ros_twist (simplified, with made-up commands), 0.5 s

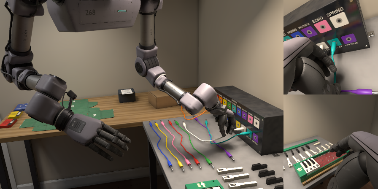R 257 -131 252, 10 66 -75, 97 9 21, 96, tips 15 -12 123, 26 105 124, 5 106 125, -16 106 122, -40 102 103. L 270 427 94, 8 1 -100, -4 -100 -2, 22, tips 15 -28 124, 22 -66 125, 5 -66 125, -11 -40 66, -27 -38 59. Base. Camera 850 -471 596, -76 58 -29, 62 78 -6

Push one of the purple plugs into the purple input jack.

right_twist: {linear: {x: 0.000, y: 0.000, z: 0.000}, angular: {x: 0.00, y: 0.00, z: 0.00}}
right_gripper: {position: 0.096}
right_thumb: {thumb_x: 0.000, thumb_y: 0.000, thumb_z: 0.000}
right_index: {index_x: 0.000, index_y: 0.000, index_z: 0.000}
right_middle: {middle_x: 0.000, middle_y: 0.000, middle_z: 0.000}
right_ring: {ring_x: 0.000, ring_y: 0.000, ring_z: 0.000}
right_little: {little_x: 0.000, little_y: 0.000, little_z: 0.000}
left_twist: {linear: {x: 0.011, y: -0.021, z: -0.063}, angular: {x: 0.01, y: 0.01, z: -0.83}}
left_gripper: {position: 0.023}
left_thumb: {thumb_x: 0.000, thumb_y: 0.000, thumb_z: 0.000}
left_index: {index_x: 0.000, index_y: 0.000, index_z: 0.000}
left_middle: {middle_x: 0.000, middle_y: 0.000, middle_z: 0.000}
left_ring: {ring_x: 0.000, ring_y: 0.000, ring_z: 0.000}
left_little: {little_x: 0.000, little_y: 0.000, little_z: 0.000}
cmd_vel: {linear: {x: 0.000, y: 0.000}, angular: {z: 0.000}}
